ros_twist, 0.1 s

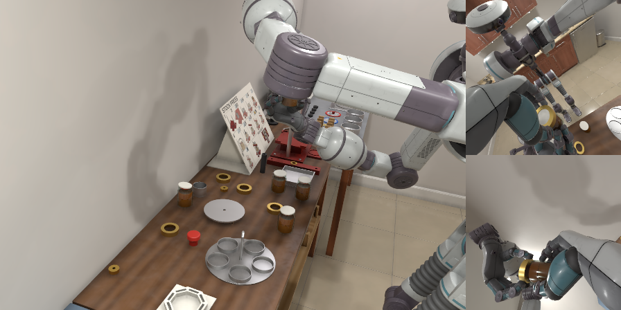R 556 -6 439, -29 65 70, 91 42 0, 48, tips 22 23 153, 33 91 154, 8 91 154. L 553 2 501, -1 -2 -100, 100 -3 -1, 49, tips 22 -23 153, 33 -92 155, 8 -92 154. Base. Camera 307 1305 862, 27 -86 -43, -94 -33 7

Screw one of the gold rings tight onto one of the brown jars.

right_twist: {linear: {x: 0.000, y: 0.000, z: 0.000}, angular: {x: 0.00, y: 0.00, z: 0.00}}
right_gripper: {position: 0.033}
right_thumb: {thumb_x: 0.000, thumb_y: 0.000, thumb_z: 0.000}
right_index: {index_x: 0.000, index_y: 0.000, index_z: 0.000}
right_middle: {middle_x: 0.000, middle_y: 0.000, middle_z: 0.000}
left_twist: {linear: {x: 0.007, y: -0.005, z: 0.002}, angular: {x: -0.09, y: -0.05, z: -0.51}}
left_gripper: {position: 0.034}
left_thumb: {thumb_x: 0.000, thumb_y: 0.000, thumb_z: 0.000}
left_index: {index_x: 0.000, index_y: 0.000, index_z: 0.000}
left_middle: {middle_x: 0.000, middle_y: 0.000, middle_z: 0.000}
cmd_vel: {linear: {x: 0.000, y: 0.000}, angular: {z: 0.00}}
